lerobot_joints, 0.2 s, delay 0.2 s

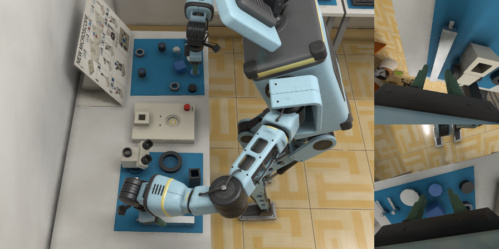R joints 103 54 -105 133 -114 77 -97, 340 -212 54, 0 1 -100, 0 100 1, 54. L joints 104 60 -98 77 -85 95 16, 450 465 67, -42 1 -91, -1 -100 0, 42. Torso joints 410. Base. Camera 370 1084 1585, 0 -55 -84, -100 -1 1
{"right_j1.pos": 102.6, "right_j2.pos": 53.8, "right_j3.pos": -104.5, "right_j4.pos": 132.6, "right_j5.pos": -113.6, "right_j6.pos": 76.9, "right_j7.pos": -97.3, "right_grip.pos": 49, "left_j1.pos": 104.2, "left_j2.pos": 59.6, "left_j3.pos": -97.7, "left_j4.pos": 76.7, "left_j5.pos": -85.0, "left_j6.pos": 94.8, "left_j7.pos": 16.2, "left_grip.pos": 38, "t1.pos": 409.8, "forward.pos": 0.0, "left.pos": 0.0, "turn_left.pos": 0.0}

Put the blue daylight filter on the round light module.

{"right_j1.pos": 102.3, "right_j2.pos": 54.5, "right_j3.pos": -105.3, "right_j4.pos": 132.3, "right_j5.pos": -114.5, "right_j6.pos": 76.2, "right_j7.pos": -97.9, "right_grip.pos": 49, "left_j1.pos": 104.2, "left_j2.pos": 59.5, "left_j3.pos": -97.7, "left_j4.pos": 76.6, "left_j5.pos": -85.0, "left_j6.pos": 94.7, "left_j7.pos": 16.1, "left_grip.pos": 38, "t1.pos": 410.0, "forward.pos": 0.0, "left.pos": 0.1, "turn_left.pos": 0.0}
